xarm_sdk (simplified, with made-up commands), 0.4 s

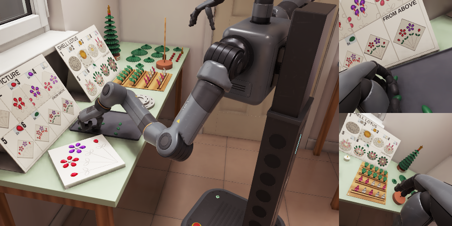R 419 -299 1096, 0 1 -100, 100 0 0, 96, tips 17 -13 122, 29 106 123, 6 107 125, -18 107 121. L 573 331 766, 11 -10 -99, -76 -65 -1, 0, tips 17 -34 107, 25 -56 109, 6 -44 70, -13 -40 63. Camera -252 1021 1455, 46 -73 -50, -83 -55 3
right.set_servo_cartesian([418.5, -299.0, 1096.0, -179.8, -0.4, 89.9])
right.set_gripper_position(850)
right.move_thumb(16.8, -12.7, 121.9)
right.move_index(29.1, 106.0, 123.5)
right.move_middle(5.6, 107.0, 124.6)
right.move_ring(-18.0, 106.8, 121.1)
left.set_servo_cartesian([573.1, 331.2, 766.1, -179.2, -8.4, -49.3])
left.set_gripper_position(0)
left.move_thumb(17.2, -33.5, 107.5)
left.move_index(24.7, -55.7, 108.8)
left.move_middle(5.6, -43.9, 70.4)
left.move_ring(-13.2, -40.3, 63.0)

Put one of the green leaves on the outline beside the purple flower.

right.set_servo_cartesian([418.7, -298.9, 1095.7, -179.8, -0.4, 89.9])
left.set_servo_cartesian([573.1, 331.3, 769.9, -179.2, -8.4, -49.3])
left.move_thumb(17.4, -36.4, 106.4)
left.move_index(24.8, -53.9, 107.9)
left.move_middle(5.6, -43.9, 70.7)
left.move_ring(-13.1, -40.2, 63.6)
